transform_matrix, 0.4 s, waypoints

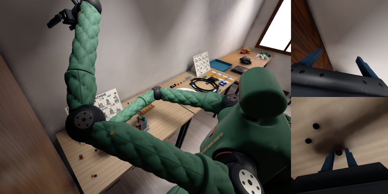R 740 152 32, 0 -1 -100, -50 -87 0, 34. L 1008 79 788, 87 18 -47, 7 -97 -24, 110. Base. Camera 297 570 950, 33 -73 -60, -89 -46 6
right matrix: 0.866 -0.501 0.003 0.740 -0.501 -0.866 -0.006 0.152 0.006 0.003 -1.000 0.032; gripper: 0.034
left matrix: 0.493 0.070 0.867 1.008 -0.171 -0.969 0.176 0.079 0.853 -0.235 -0.466 0.788; gripper: 0.110
base: 0.000 0.000 0.000

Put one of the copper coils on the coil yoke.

right matrix: 0.866 -0.500 0.004 0.740 -0.500 -0.866 -0.006 0.152 0.006 0.003 -1.000 0.035; gripper: 0.014
left matrix: 0.493 0.070 0.867 1.008 -0.172 -0.969 0.176 0.079 0.853 -0.236 -0.466 0.788
